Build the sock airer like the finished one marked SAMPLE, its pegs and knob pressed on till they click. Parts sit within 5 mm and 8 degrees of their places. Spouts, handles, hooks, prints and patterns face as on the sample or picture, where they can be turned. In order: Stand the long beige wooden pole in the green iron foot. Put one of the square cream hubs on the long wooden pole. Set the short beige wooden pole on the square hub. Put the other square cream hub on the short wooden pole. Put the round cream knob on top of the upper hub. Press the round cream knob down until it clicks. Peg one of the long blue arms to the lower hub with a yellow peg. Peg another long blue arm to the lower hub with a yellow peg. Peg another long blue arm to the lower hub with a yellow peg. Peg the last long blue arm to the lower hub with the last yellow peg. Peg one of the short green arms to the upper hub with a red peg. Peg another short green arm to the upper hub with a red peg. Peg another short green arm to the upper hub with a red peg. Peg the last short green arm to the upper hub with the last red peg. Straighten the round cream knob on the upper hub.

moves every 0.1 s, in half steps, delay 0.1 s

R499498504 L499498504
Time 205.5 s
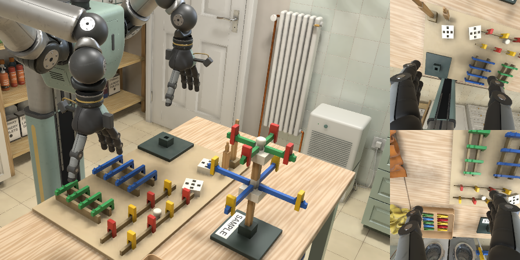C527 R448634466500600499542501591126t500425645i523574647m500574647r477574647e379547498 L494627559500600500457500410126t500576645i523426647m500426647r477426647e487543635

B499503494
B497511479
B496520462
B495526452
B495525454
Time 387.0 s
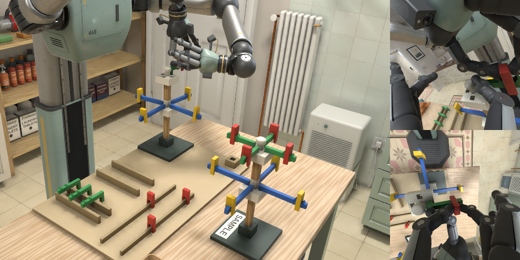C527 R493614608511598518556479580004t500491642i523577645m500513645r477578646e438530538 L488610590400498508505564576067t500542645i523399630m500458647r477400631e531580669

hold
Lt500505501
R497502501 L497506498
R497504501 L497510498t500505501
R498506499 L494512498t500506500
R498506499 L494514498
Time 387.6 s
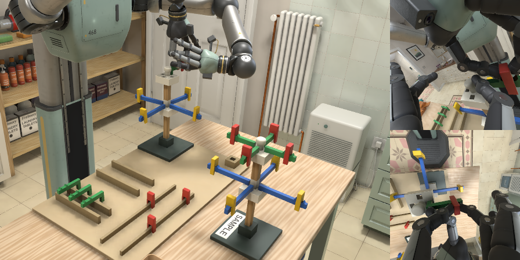C527 R493614608511598518556479580004t500491642i523577645m500512645r477578646e439531538 L488610590400498509505564577067t500543645i523399630m500458647r477400631e531580668

R496506499 L495514497t500507500
R496506499 L494514498
R498506499e501498503 L496514499
R498504499e501498503 L496514499t500508499
L496510499
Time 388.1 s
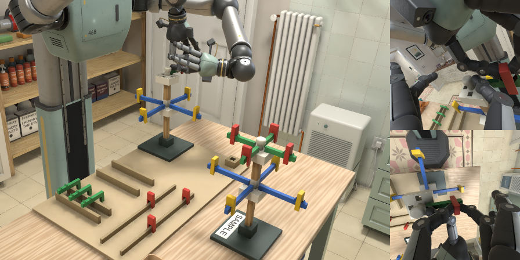C527 R493617608511598518556479580004t500491642i523577645m500512645r477578646e439531538 L488613590400498509505564577067t500542645i523399630m500458647r477400631e531580667

Lt500509499
Lt500511500
Lt500511500
L497504498497500501500t500512500
L497488501
L500470500t500512499
L508462498t500507499
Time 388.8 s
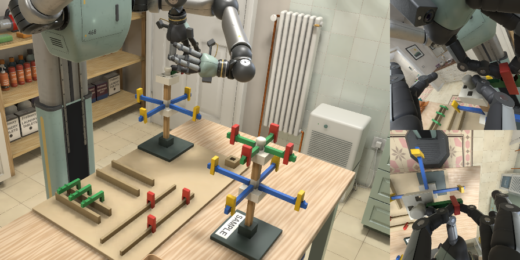C527 R493617608511598518556479580004t500491642i523577645m500513645r477578646e439531538 L488613590400498509505564577071t500546645i523399630m500458647r477399631e531580667

L516466494t500497500
L523482494t500493500
L529492496t500490501
L534498496t500490500
L537502496
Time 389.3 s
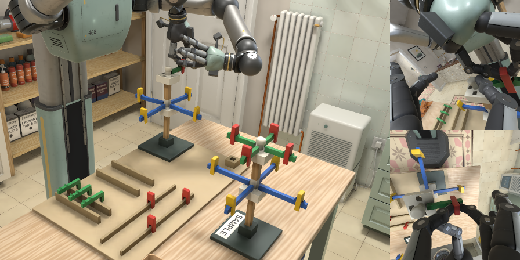C527 R493617608511598518556479580004t500491642i523577645m500513646r477578646e439531538 L495607589400498509505565576072t500547645i523399630m500458647r477399631e531580667

L545502494t500498500
L552500492t500501500
L557500491498498499500
L560502490495494494500
L553502486481484482500
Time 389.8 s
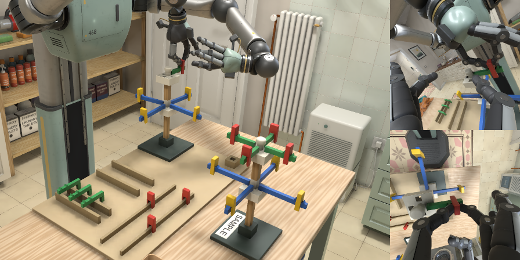C527 R493617608511598518556479580004t500491642i523577645m500513646r477578646e439531538 L508607587400498508505565576069t500544645i523399630m500458647r477399631e530582662

L545502480467474470500
L532502481457468463500
L527504485450466456500
L529512500450472449500
L535516516452480443500
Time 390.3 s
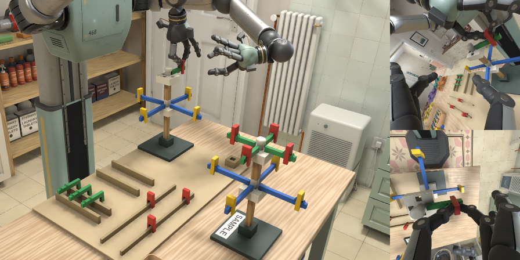C527 R493617608511598518556479580004t500491642i523577645m500513646r477578646e439531538 L520609582405524481510584553069t500544645i523399630m500458647r477399631e531572668

L529514525465490452500
L520512524480498465500
L517512521489500470500
L518512524489502470500
L515512527487502469500
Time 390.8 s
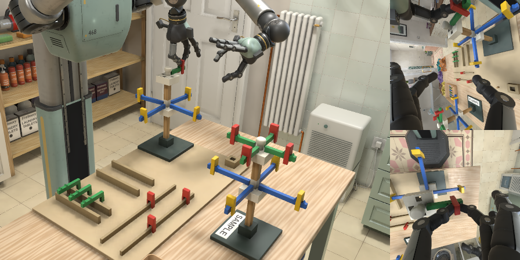C527 R493617608511598518556479580004t500491642i523577645m500513646r477578646e439531538 L529614587424552461544586528069t500544645i523399630m500458647r477399631e526547678

Rt500535474 L518514541487508462500
L525516559489514452500
L529518568488520446500
L533522583493528439500
L536522600498536436500
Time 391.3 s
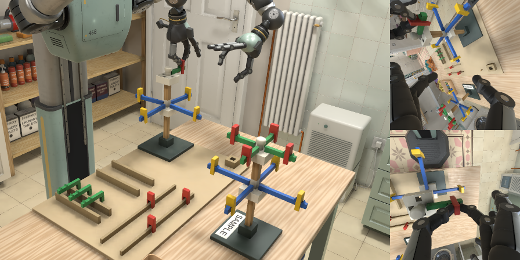C527 R493617608511598518556479580004t500491642i523577645m500513646r477578646e439531538 L536619600442571460573567513069t500544645i523399630m500458647r477399631e522538688

L535518609504544437500
L532514616509550441500
L527506613513554449500e485498543
L524502613519556455500e490510544
L521500601521550461500e493518539
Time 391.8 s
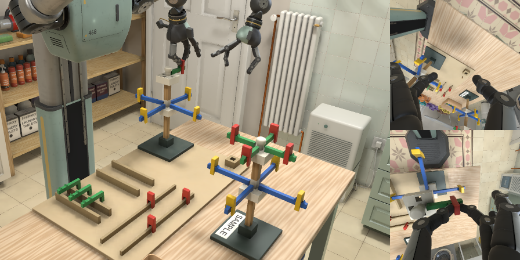C527 R493617608511598518556479580004t500491642i523577645m500513646r477578646e439531538 L547625630477595478595518476069t500544645i523399630m500458647r477399631e516535703

L518500590521546469500e495522535
L514498565517534478500e496514524
L508498542513522485500e495500511
L502498518507510493500
hold
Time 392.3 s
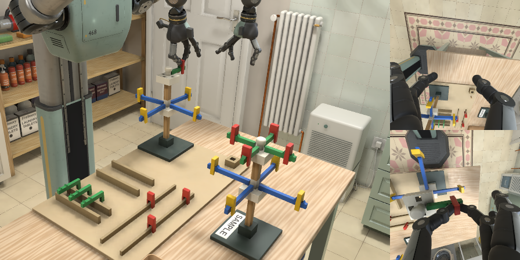C527 R493617608511598518556479580004t500491642i523577645m500513646r477578646e439531538 L552625652499600499583500444069t500544645i523399630m500458647r477399631e513538713

hold
hold
Rt500528482m500452464 Lt500498500m500502500r500498498
Rt500510495m500480491 Lt500495500m500505500
Rt500499500m500499500 L496498499t500491500m500509500
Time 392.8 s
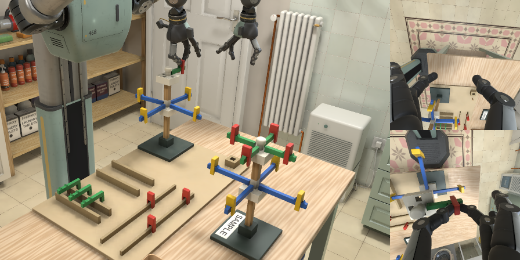C527 R493617608511598518556479580004t500491642i523577645m500513646r477578646e439531538 L552625652499600499583501444069t500544645i523399630m500458647r477399631e513538713

Rm500500499 Lt500489500m500511500
Rm500500499 Lt500496500i500499499m500503500
Rt500500499m500499499 Lt500487498i500501500m500519496r500499499
Rt500498500m500501500 Lt500499500i500499499m500501500r500498498
Rt500491501i500508496m500505500r500508496 Lt500497500i500498498m500503500
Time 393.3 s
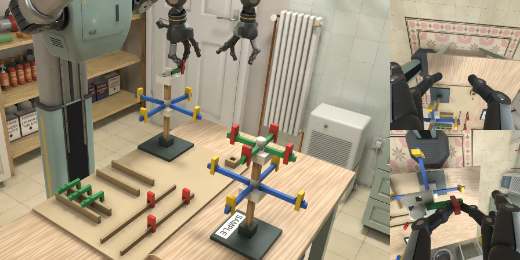C527 R493617608511598518556479580010t500489642i523577645m500516646r477578646e439531538 L552625652499600499583501444041t500532644i523401632m500474645r477400632e513538713

Rt500484502i500514492m500510500r500514492 Lt500493499i500497497m500510498
Rt500487502i500519488r500517489 Lt500477493i500500499m500534487r500500499
Ri500515490m500505500r500516489 Lt500499501i500497497m500498501r500497497
Rt500496501i500511492r500512491
Ri500507494r500508494 Lt500510503i500496497r500493494
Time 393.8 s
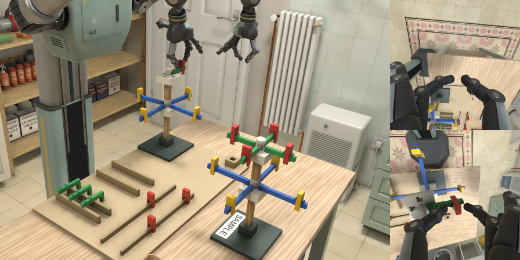C527 R493617608511598518556479580033t500475644i523596634m500525646r477596634e439531538 L552625652499600499583501444017t500522643i523403634m500487643r477403634e513538713

Ri500505496 Li500496496
Rr500502498 Lr500496496
Li500497497r500499499
hold
hold
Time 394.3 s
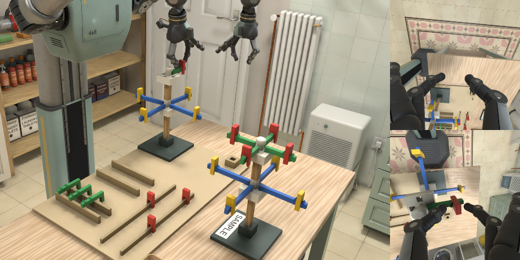C527 R493617608511598518556479580034t500474644i523603629m500525646r477600632e439531538 L552625652499600499583501444039t500529645i523398630m500473647r477397629e513538713

Rr500503498
hold
R496496499r500504496
R496486499r500502498
R497476501
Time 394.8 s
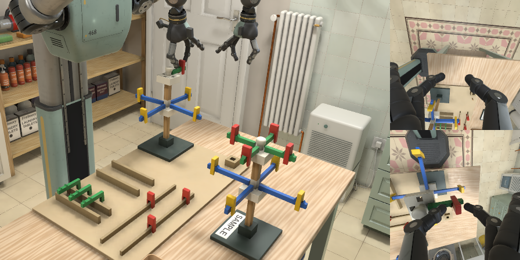C527 R493616608511598518556479580034t500474644i523603629m500525646r477602629e438531538 L552625652499600499583501444039t500529645i523398629m500473647r477397629e513538713

R497466501
R497460493
R500476457499500502500
R504496416497500501500
R508514389e468508451
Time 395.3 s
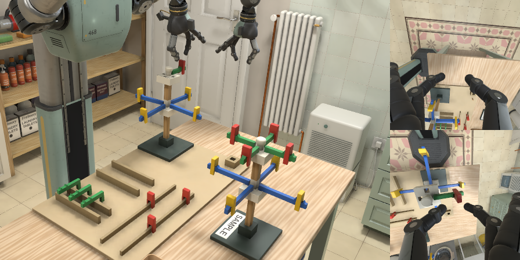C527 R494609602510598518556480580034t500474644i523603629m500525646r477603629e435528536 L552625652499600499583501444039t500529645i523398629m500473647r477397629e513538713

R510528383497500501500e469512453
R509542387e478522458
R506554395496500502500
R508566404
R508574406
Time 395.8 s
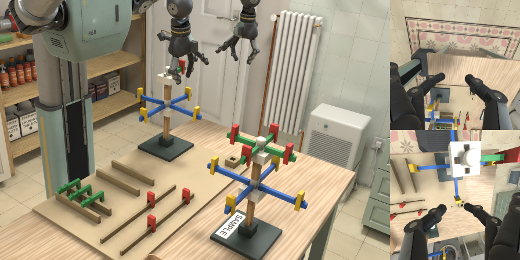C527 R497621572509598515556482581034t500474644i523603629m500525646r477603629e427533523 L552625652499600499583501444039t500529645i523398629m500473647r477397629e513538713

R505578411497500501500
R504580409496502499500e501538477
R506580410496502499500
R506580410496500499500
R505580414
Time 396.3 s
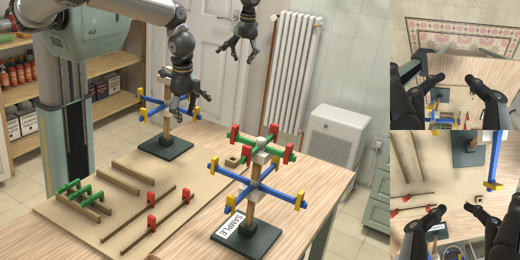C527 R500643547508599513557485581034t500474644i523603629m500525646r477603629e426544515 L552625652499600499583501444039t500529645i523398629m500473647r477397629e513538713

R506578412497500501500
R506578412
R506580412496500499500
R505578414e515560496
R507568422e516562499
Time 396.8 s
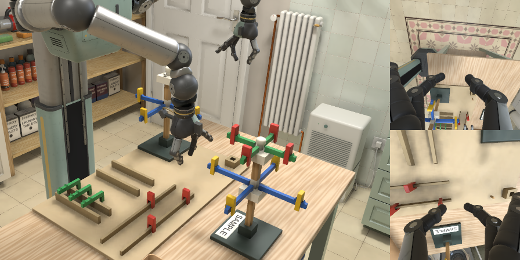C527 R502667520507599510557487582034t500474644i523603629m500525646r477603629e429561511 L552625652499600499583501444039t500529645i523398629m500473647r477397629e513538713

R503552439497500501500e513556499
R502534462e510542500
R500516483
hold
hold
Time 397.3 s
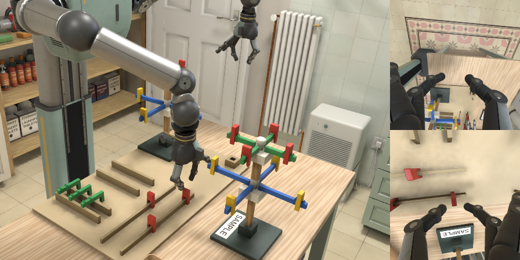C527 R503676510507599509557488582034t500474644i523603629m500525646r477603629e431570510 L552625652499600499583501444039t500529645i523398629m500473647r477397629e513538713

hold
hold
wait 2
R499498502
hold
hold
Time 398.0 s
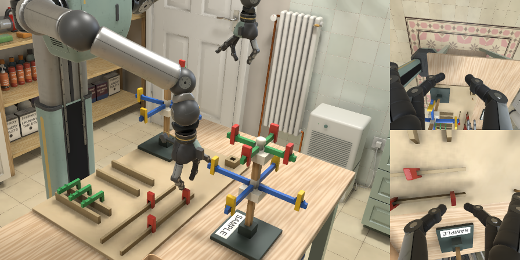C527 R504676511507599509557489582034t500474644i523603629m500525646r477603629e431570511 L552625652499600499583501444039t500529645i523398629m500473647r477397629e513538713

hold
R497510498t500502500m500497500
R497522498501502498500t500504500m500495500
R496526499
R497524498t500500501m500499500
R498522499t500511497i500498502m500483494r500497502
